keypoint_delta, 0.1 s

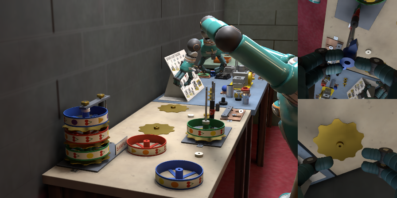R 173 457 2094, -26 96 12, -68 -9 -73, 40, tips 0 -29 129, 12 28 131, -12 28 131. L 287 323 1760, 15 94 29, -99 13 10, 15, tips 0 18 130, 12 -13 131, -12 -14 131. Base. Camera 597, 0 24 97, 100 1 0

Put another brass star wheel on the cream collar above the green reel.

R482541528507500504497500502t500500500i500500500m500501500 L500500500514498499486501502t500486491i500513492m500512494 B500500500
